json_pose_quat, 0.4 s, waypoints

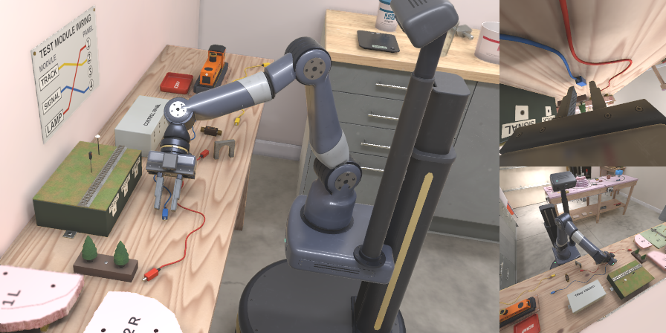R 471 347 28, -5 74 -67, -100 -6 1, 27. Base. Camera 225 1281 771, 6 -84 -54, -99 -13 10
{"arm": {"position": [0.471, 0.347, 0.028], "rotation": [0.275, -0.665, 0.628, 0.298], "gripper": 0.027}, "base": [0.000, 0.000, 0.000]}

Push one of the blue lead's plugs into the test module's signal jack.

{"arm": {"position": [0.471, 0.345, 0.012]}}
